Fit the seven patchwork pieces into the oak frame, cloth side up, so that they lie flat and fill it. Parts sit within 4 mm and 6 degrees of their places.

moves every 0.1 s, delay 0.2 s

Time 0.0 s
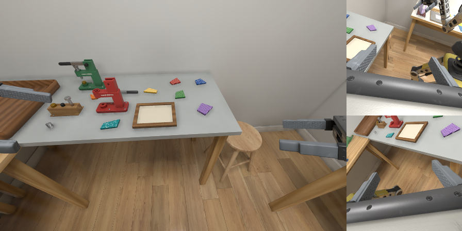C545 R562563292427549547565529570110e602589217 L438545287591537519520500402110e385579230 E503545

hold
R498501502 L501501502499500500500
R496503505499501499500 L503504505498499501500
R492506511496504497500 L507508511495496502500
R487509518493507496500 L512512517491494504500
R482512525490510493500 L516516524487491505500
R479516531487515490500e515484540 L519520529483487506500
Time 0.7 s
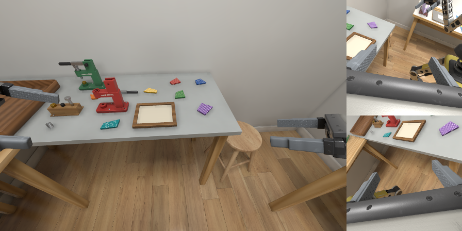C545 R559565296430553548568530567110e603588218 L440547290589541520524495403110e385578231 E503545

R477517533486519489500e507486552 L519521530481484507500
R477516533487521489500e497488559 L518519529481482507500
R478516531488522489500e485491561 L517517527482481507500
R482512525492518491500 L513513522486483506500
R488508518496512494500 L508509515491487503500
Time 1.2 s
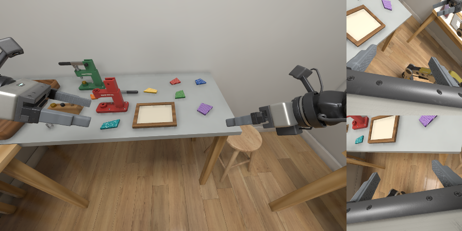C545 R549573311454573550588529539110e608580241 L449556304579557525547472416110e375562237 E503545

R491506513497508496500 L506506511494490502500e494470507
R491506512498507496500 L504505511494491502500e498480511
R491506512498508496500e490495518 L503505512494491502500e502497515
R491506512498508496500e493492518 L504505511494491502500
R488507515498507497500e492489520 L506507514492488503500
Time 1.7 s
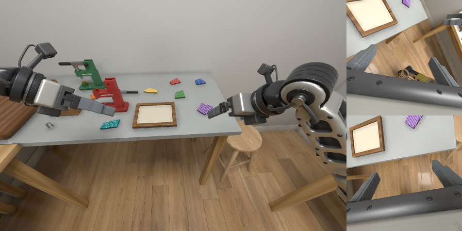C545 R541578321476583550597520513110e599579259 L454562313566568531568462438110e370542243 E503545

R483512523498507497500e490485524 L508511525488479504500
R479515530499506497500e484488525 L508512536486472505500
R477516532 L505508540487468505500
R478515530500501500500 L499503540489466505500
R482513524 L490497540491465504500
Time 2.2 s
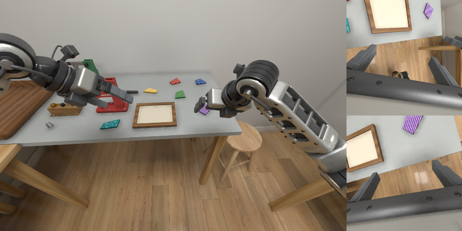C546 R533584333488586550599514500110e593573271 L458567326549579537587458475110e379554262 E503545

R486510518 L482491538493465503500
R491506512 L475485534496466502500
R495503507 L472480529499467501500
L470478524500471501500
L471480519501477501500
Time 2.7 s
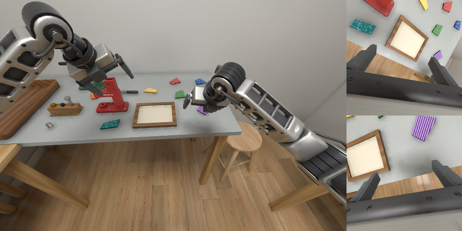C546 R525590344489586550599514499110e584573277 L450563346516587547585464538110e393554281 E503545

R500500500 L476483514502483500500e499484504
L481486510502488500500e495484500
L487490506502493500500
L493494503501497500500
hold
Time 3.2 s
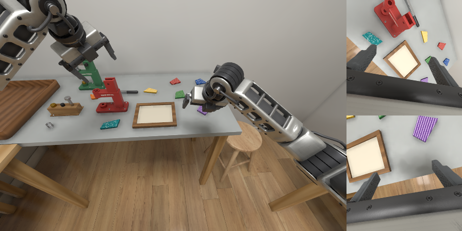C545 R525590344488586550599514499110e583573277 L437553355498586551567463564110e394546285 E503545

hold
L500500500500500500500
hold
B502500500
B509500501
L501501501 B521500503
B534500506
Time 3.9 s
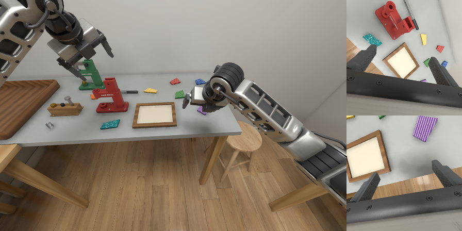C545 R525590344488586550599514499110e583573278 L436552355497586551566463565110e394545286 E503545

B545500507
B553501508
B559501509
B563501511
B564500511
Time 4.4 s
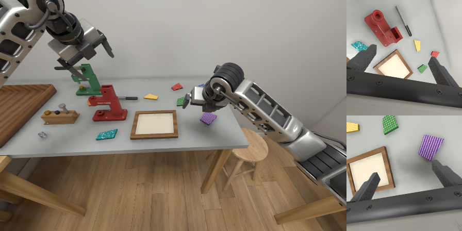C545 R525590344488586550599514499110e583573278 L436552356497586551566463565110e394545286 E503545

B563500510
B559500509
B553501508
B544501507
B534500506
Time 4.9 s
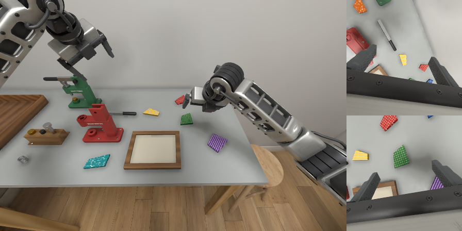C546 R525590344488586550599514499110e583573281 L436552356497586551566463565110e394545288 E503545

B522500504
B510500501
hold
hold
hold
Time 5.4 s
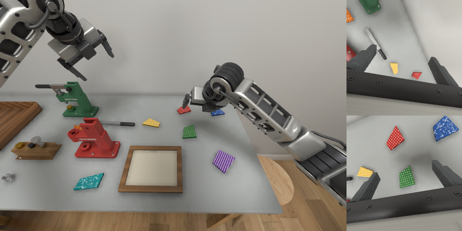C546 R525590344488586550599514499110e583573277 L436553355497586551566463565110e394545285 E503545

hold
hold
hold
R499503499
R497508497499500500500
R495515494497500500500
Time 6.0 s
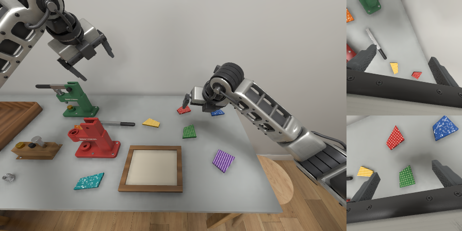C545 R525590344488586550599514499110e583573277 L436552356497586551566463565110e394545286 E503545

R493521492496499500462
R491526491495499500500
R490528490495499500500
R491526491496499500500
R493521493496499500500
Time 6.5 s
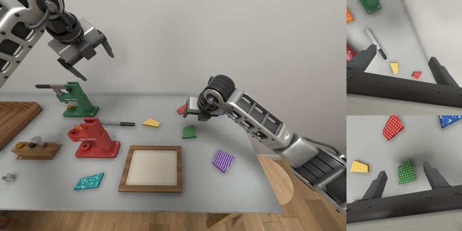C545 R521601341488589544599514499072e582576276 L436552356497586551566463565110e394545285 E503545

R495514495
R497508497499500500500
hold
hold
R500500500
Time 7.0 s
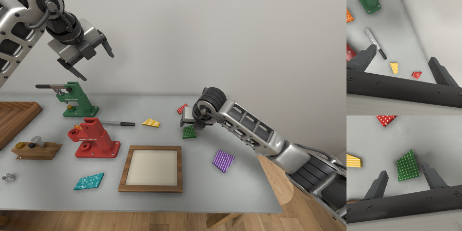C545 R518609338487591540599514500072e580580274 L436552356497586551566463565110e394545285 E503545

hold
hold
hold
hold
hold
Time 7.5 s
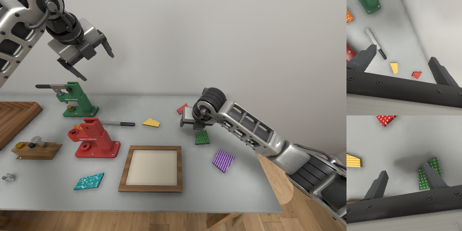C545 R518609338487591540599514500072e580580274 L436552356497586551566463565110e394545285 E503545

R503498498
R506496496500500499500
R514496491
R521497487500501498500
R528500483499501497500
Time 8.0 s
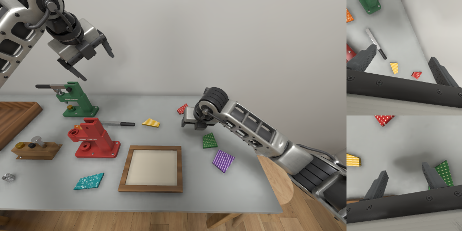C545 R520608336488591540599513500072e581580273 L436552356497586551566463565110e394545285 E503545

R531502481498500497500
R528504483498500497500
R522504487498500497500
R514504491
R508504495
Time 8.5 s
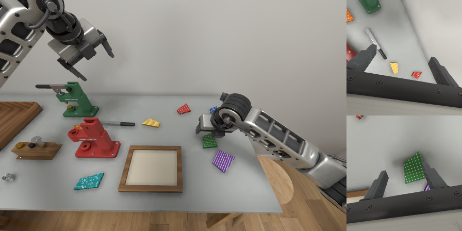C545 R534608327493592538600508499072e592579266 L436552356497586551566463565110e394545286 E503545

hold
hold
R500500500
hold
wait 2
R500502502498500499500
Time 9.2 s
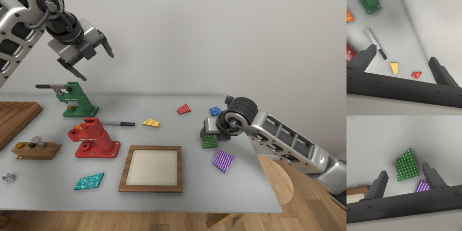C545 R538610325494593537600507499072e596579263 L436552356497586551566463565110e394545285 E503545

R500505503495500499500
R500508504490500498500
R500510505487500497500
R500510505485500497500
R500510503484500498500
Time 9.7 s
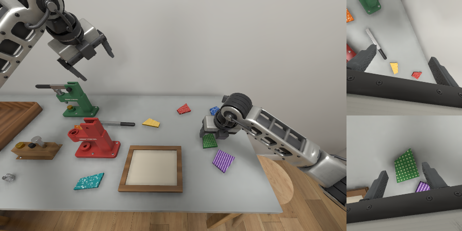C545 R538612326496595530600505498072e594578265 L436552356497586551566463565110e394545286 E503545

R500509501486499498500
R500509501489499498500
R499509500493500498500
R500509500496500499500
R500506500
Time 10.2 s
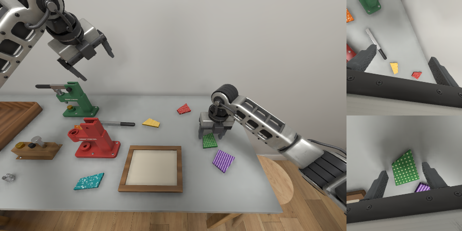C545 R538618328500600502600500498072e586576274 L436552356497586551566463565110e394545286 E503545

R500504500
R500503500
hold
hold
hold
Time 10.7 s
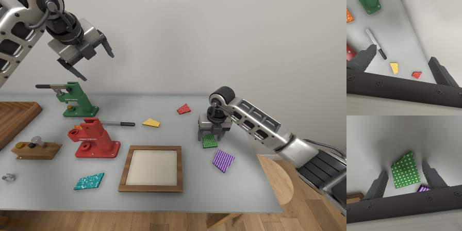C545 R538620328500600500600500498072e584577274 L436552356497586551566463565110e394545285 E503545

hold
R500501500500501500475
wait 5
R500496500500499500490
R499491500
R495484498501495500500e505490506
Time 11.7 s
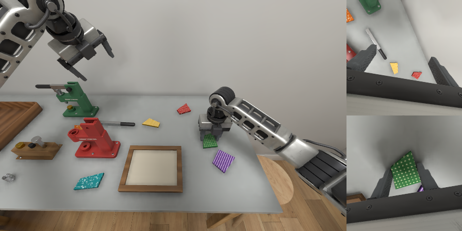C545 R538621328500600500600500497053e584577274 L436552356497586551566463565110e394545285 E503545

R488481494503489501500e506489506
R481483491507482501500
R474488488512478502500
R471492487516474502500
R470494485517471501500
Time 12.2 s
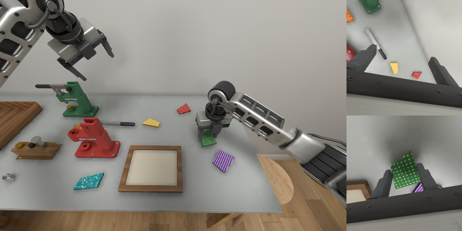C545 R533613326499600506599500514053e586573276 L436552356497586551566463565110e394545286 E503545

R469495485514469499500
R468497485510467497500
R467498486503467495500
R468498485495468492500
R470498486490470489500
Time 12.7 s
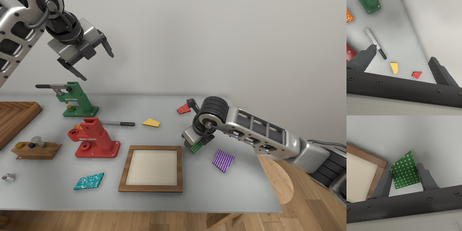C545 R516610318489595529577489563053e587574275 L436552356497586551566463565110e394545286 E503545

R471499487488473489500
R472500488488477491500
R475501488490481492500
R479504490493486495500
R484507493496490498500
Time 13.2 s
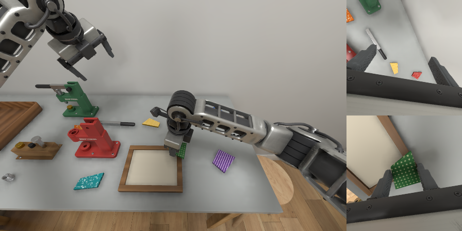C545 R500609311495600508532494595053e570568286 L436552356497586551566463565110e394545286 E503545

R491509496499494499500
R497508498
R500505500
hold
R500500500
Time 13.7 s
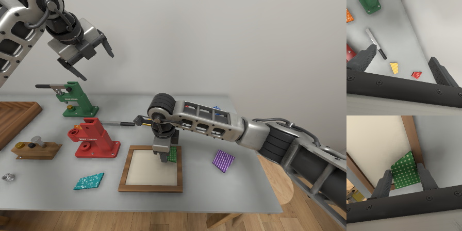C545 R492613307500600501515499599053e561567288 L436552356497586551566463565110e394545286 E503545

hold
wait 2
R500502500
R500504499
R500505499
R500506500
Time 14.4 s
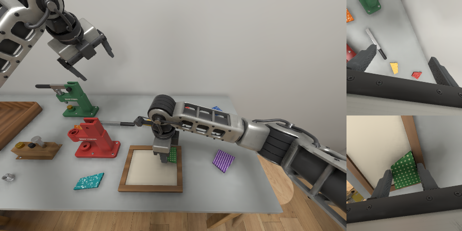C545 R492614307500600501515499599053e561568288 L436552356497586551566463565110e394545286 E503545

R500506500
R501506500
R501505501
R502503502
hold
